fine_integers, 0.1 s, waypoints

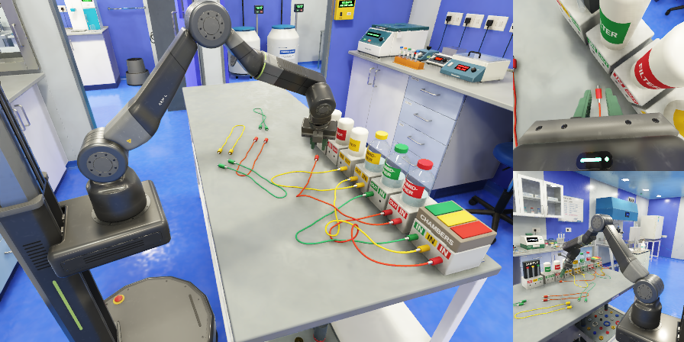R 731 -59 62, 31 35 -88, 74 -67 0, 26. Base. Camera 125 -812 547, 37 77 -53, 90 -44 -2
73081,-5934,6153,-26300,-11579,-6501,2603,0,0,0

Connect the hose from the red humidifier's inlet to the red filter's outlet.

73066,-5939,5029,-26436,-11402,-6551,2603,7,-3,2
